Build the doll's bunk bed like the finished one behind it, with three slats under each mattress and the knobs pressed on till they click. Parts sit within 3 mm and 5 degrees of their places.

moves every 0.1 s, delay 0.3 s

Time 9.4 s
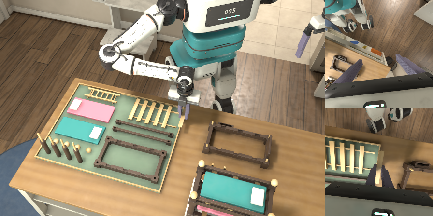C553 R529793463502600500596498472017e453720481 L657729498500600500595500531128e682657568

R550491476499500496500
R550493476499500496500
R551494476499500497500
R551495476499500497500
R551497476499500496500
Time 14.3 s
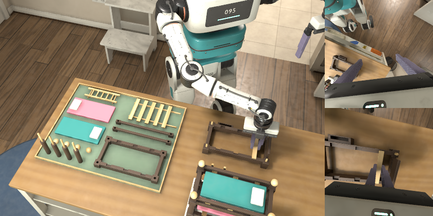C553 R603800428507600500596493473017e533725464 L657729498500600500595500531128e682658568

R500501500
hold
R500500500500500500511
hold
hold
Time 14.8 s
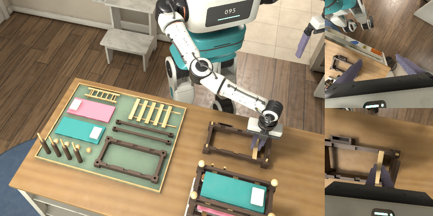C553 R603801428500600501596500473017e540724467 L657729498500600500595500531128e682658568

hold
hold
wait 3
R498487501
R494474503
R481472508
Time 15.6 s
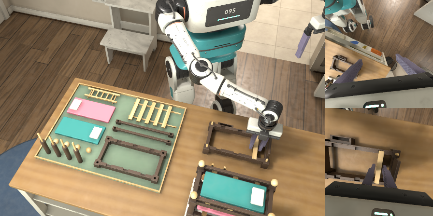C553 R603801428500600501596500473028e540724467 L657729498500600500595500531128e682658568

R467479515e451493483
R457485519
R452489522
R449493524
R448495524
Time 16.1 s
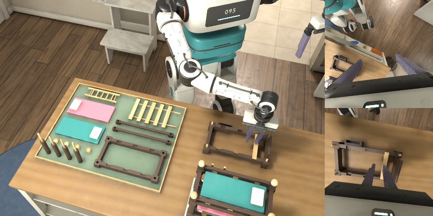C553 R595791431500600500596500473028e527721461 L657729498500600500595500531128e682657568

R448497524
R449499524e447498509
R449500524
R448501524
R448502524
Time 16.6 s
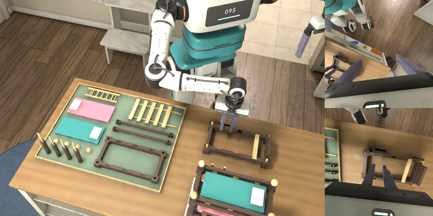C553 R568787443500600500596500473028e495722460 L657729498500600500595500531128e682657568

R449504524
R449506524
R449507524
R450508523500501500500
R451511523
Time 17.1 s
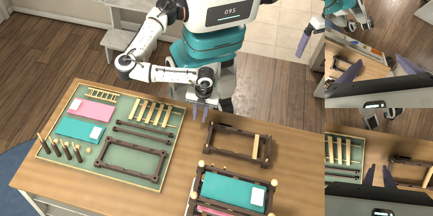C553 R541787456500600500596500473028e467720470 L657728498500600500595500531128e682658568

R457514520
R466516515
R479515510
R490511505
R497506501
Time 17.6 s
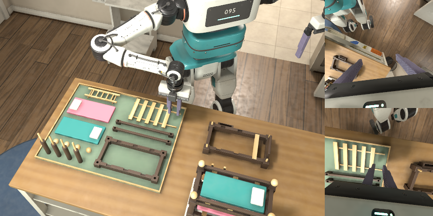C553 R514793468501600499596499472028e443715492 L657728498500600500595500531128e682658568

hold
hold
hold
hold
R501508500
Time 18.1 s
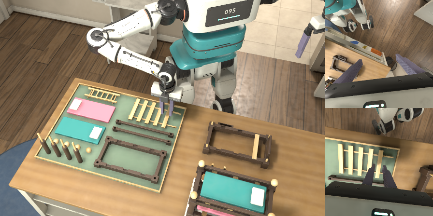C553 R508797471500600500596500472028e440713497 L657729498500600500595500531128e682657568

R501517500
R500519500
R499516500
R500512500
R500508500
R500504499
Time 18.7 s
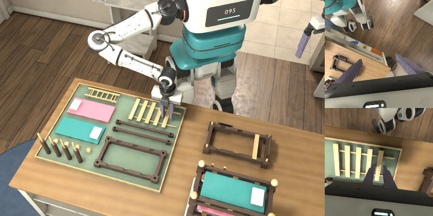C553 R509804471500600500596500472028e441715496 L657729498500600500595500531128e682657568

R500502500
hold
hold
R500500500500500500480
hold
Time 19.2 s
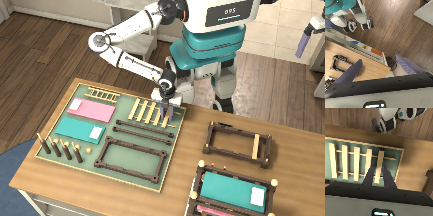C553 R509807471500600500596500472028e441717495 L657729498500600500595500531128e682657568

hold
hold
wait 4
R501487500
R504474498
R518470491500500499500e508497487
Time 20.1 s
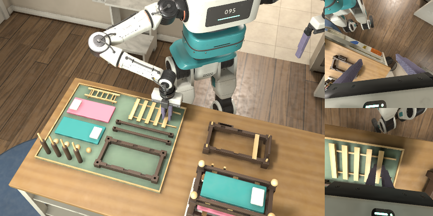C553 R509807471500600500596500472017e441717495 L657729498500600500595500531128e682657568

R532473484500500498500e519502473
R541479479500500498500
R545485478500500497500
R546489478500500496500
R547491477499499496500
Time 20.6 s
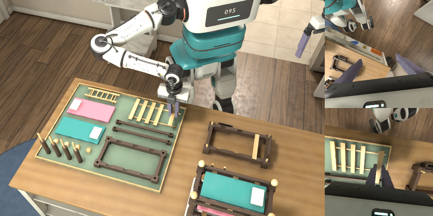C553 R518794466502600500596498472017e445715490 L657728498500600500595500531128e682657568

R547493476499500497500
R547495477499500497500
R547496477499500496500
R547498477499500496500
R547500477499500496500
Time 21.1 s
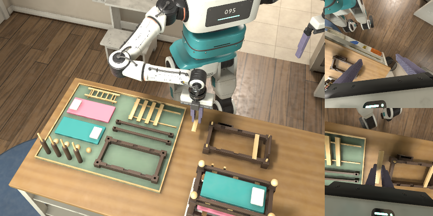C553 R544789454507600500596493472017e464721473 L657729498500600500595500531128e682657568

R547502477499500496500e539502486
R546504476499500496500
R544507477499500497500
R538511481499500497500
R529514485
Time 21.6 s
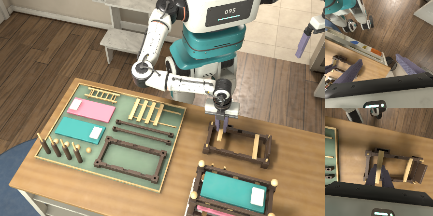C553 R569789441514599500595487472017e486723463 L657728498500600500595500531128e682657568

R517513491498500498500
R507511496
R502507498
hold
hold
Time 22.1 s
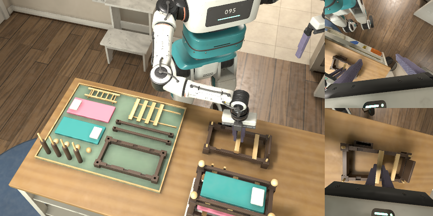C553 R585795434517598499595483473017e503726460 L657729498500600500595500531128e682657568

hold
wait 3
R500502500
R500504500501500500500
R500505500
R500505500
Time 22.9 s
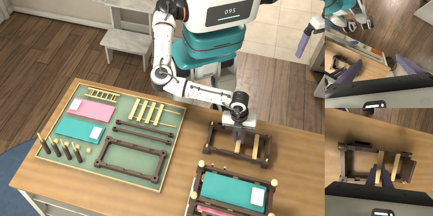C553 R585796433518598498595483473017e503727461 L657729498500600500595500531128e682657568

R500504499
R499502498
R499501498499500500500
R500502499498500501500
R500502500497500501500
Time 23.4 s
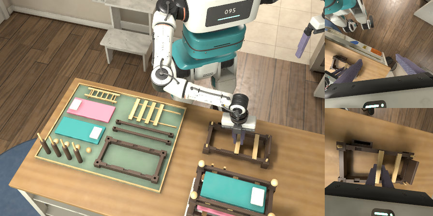C553 R585799433518598499595483472017e504728461 L657729498500600500595500531128e682657568

R498500500
R497500501500500502500
R498501501502500507500
R500503501503500510500
R501504501502500508500 L501500500
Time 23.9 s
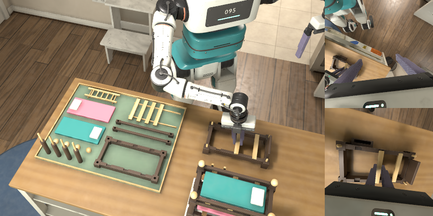C553 R585799433517599496595483473017e503729461 L657729498500600500595500531128e682657568

R501504500501500507500
R500504499501500506500
R501503500501500504500
hold
hold
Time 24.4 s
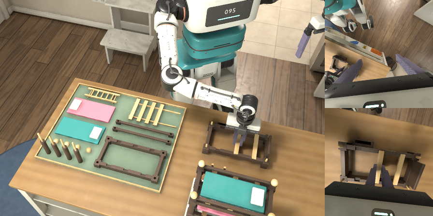C553 R585801433502600500596498473017e513727461 L657728498500600500595500531128e682657568

hold
R500500500500500500511
hold
hold
hold
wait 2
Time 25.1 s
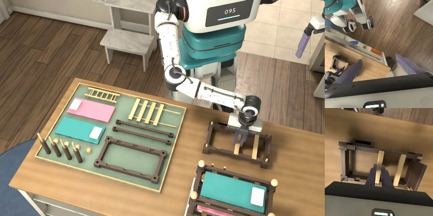C553 R585801433500600500596501473017e516727461 L657728498500600500595500531128e682657568

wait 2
R498488501
R494477503e490487496
R480477509e472487496
R464483517501500500500
R455489521
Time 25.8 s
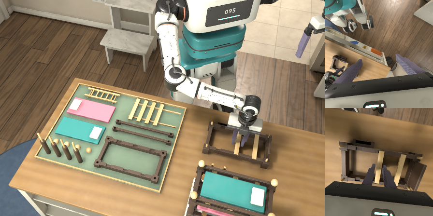C553 R584800433499600500596501473028e515726461 L657729498500600500595500531128e682657568

R454492522
R454495523
R454496523
R454497522
R454498522
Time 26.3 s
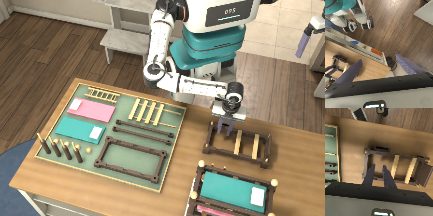C553 R569791440500600500596500473028e494722460 L657728498500600500595500531128e682657568

R454499523e454492522
R454500522e456490525
R454500522
R454501522
R455503522500500500500
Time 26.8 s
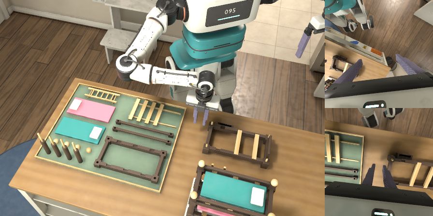C553 R541789454500600500596500473028e468720470 L657729498500600500595500531128e682658568

R455504522
R455506522
R456509521
R463513517
R473515513
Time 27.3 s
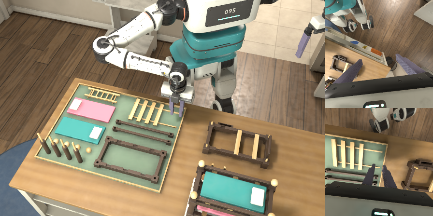C553 R516790465501600500596499473028e445714489 L657728498500600500595500531128e682657568

R485513507
R494509503
hold
R500501500500501500500
R500500499
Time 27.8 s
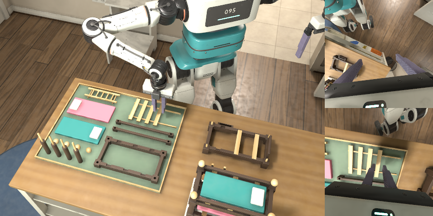C553 R499796473500600500596500473028e435708506 L657728498500600500595500531128e682657568

hold
hold
hold
R500508500
R500516499
R500519499
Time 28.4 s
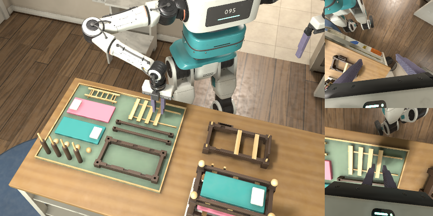C553 R499797473500600500596500472028e435708507 L657728498500600500595500531128e682657568

R500517500
R500512500
R500507500
R500504500
R500502500
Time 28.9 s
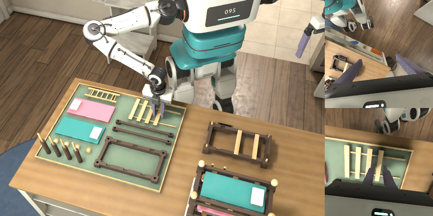C553 R499805473500600500596500472028e436710504 L657728498500600500595500531128e682657568

hold
hold
R500500500500500500480
hold
hold
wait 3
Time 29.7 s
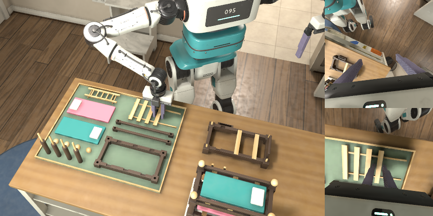C553 R499807473500600500596500472028e437711503 L657728498500600500595500531128e682657568

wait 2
R501487500
R504473498
R517469491500500499500
R533472483500500498500
R542478478500500497500
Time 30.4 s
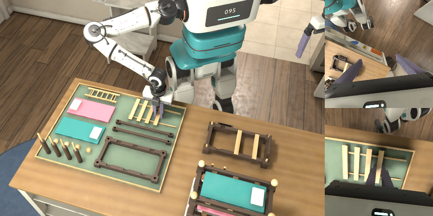C553 R499805473500600500596500472017e436710504 L657728498500600500595500531128e682657568

R546484476500500496500e526511460
R547489476500500496500
R547492475499500496500
R548494475499500496500
R548496475499500496500
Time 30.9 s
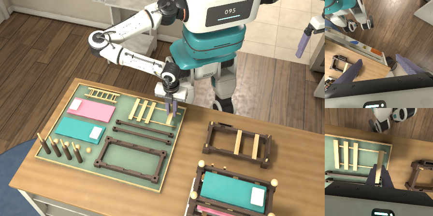C553 R517791464505600500596496472017e444714491 L657728498500600500595500531128e682657568

R548498475499500496500
R548500475499500496500
R548503475499500496500
R547507476499500496500e539506481
R539511479499500496500e533504486
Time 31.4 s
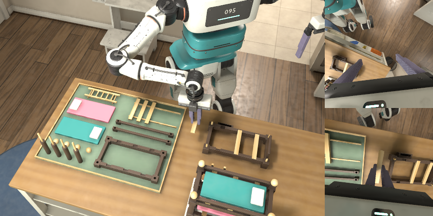C553 R543788451511599500595490472017e463720473 L657728498500600500595500531128e682657568

R529514484e524507492
R517514491499500498500
R508511496
R502506498
R500503499
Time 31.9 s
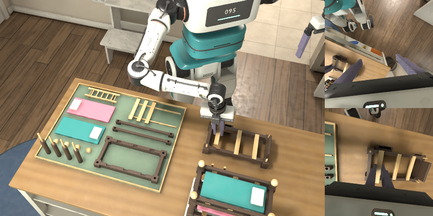C553 R565793440516599500595484472017e483724464 L657728498500600500595500531128e682657568

hold
R500501500
hold
hold
hold
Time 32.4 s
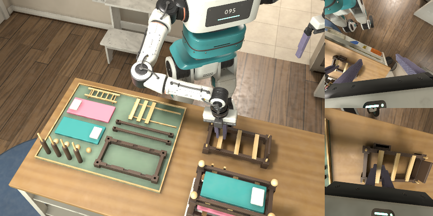C553 R567796438517598499594483472017e485725463 L657728498500600500595500531128e682657568

R500501500
R500503500
R500505500
R500506500
R500505500
R499503498
hold
